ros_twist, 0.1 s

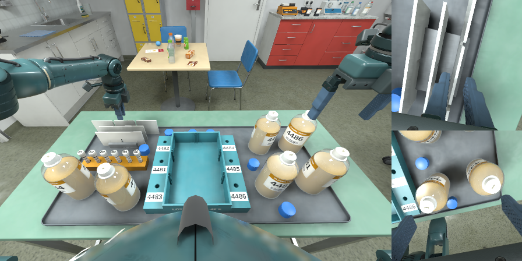R 382 -329 315, 0 0 -100, -1 -100 0, 110. L 613 314 124, 0 15 -99, 100 1 0, 19. Base. Head 0 45. Camera 110 0 532, 71 0 -71, 0 -100 0

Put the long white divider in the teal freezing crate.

right_twist: {linear: {x: 0.000, y: 0.000, z: 0.000}, angular: {x: 0.00, y: 0.00, z: 0.00}}
right_gripper: {position: 0.110}
left_twist: {linear: {x: 0.000, y: -0.006, z: -0.113}, angular: {x: 0.00, y: 0.00, z: 0.00}}
left_gripper: {position: 0.019}
cmd_vel: {linear: {x: 0.000, y: 0.000}, angular: {z: 0.00}}
head: {pan: 0.00, tilt: 0.00}
